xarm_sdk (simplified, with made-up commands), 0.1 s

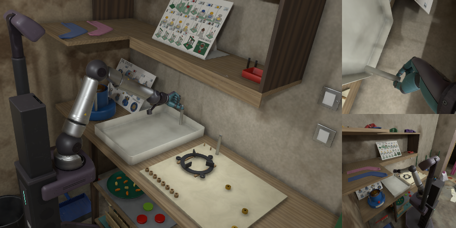R 738 -20 215, 72 -52 -46, 59 81 0, 5, tips 15 32 124, 16 59 126, 7 45 63, -10 42 56, -22 42 51. Base. Camera -425 -1140 1008, 62 64 -46, 75 -66 9
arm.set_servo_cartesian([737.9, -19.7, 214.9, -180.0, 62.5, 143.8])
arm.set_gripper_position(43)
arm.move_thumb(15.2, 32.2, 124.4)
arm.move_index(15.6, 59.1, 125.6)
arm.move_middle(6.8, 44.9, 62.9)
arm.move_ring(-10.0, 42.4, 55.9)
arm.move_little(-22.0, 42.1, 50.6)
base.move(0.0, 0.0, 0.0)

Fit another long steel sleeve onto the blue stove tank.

arm.set_servo_cartesian([720.6, 43.6, 231.1, -179.5, 62.2, 149.3])
arm.set_gripper_position(0)
arm.move_thumb(17.1, 50.5, 118.5)
arm.move_index(19.0, 41.7, 119.4)
arm.move_middle(6.8, 44.9, 62.7)
arm.move_ring(-10.4, 41.9, 56.5)
arm.move_little(-21.6, 42.1, 50.4)
base.move(0.0, 0.1, 0.0)
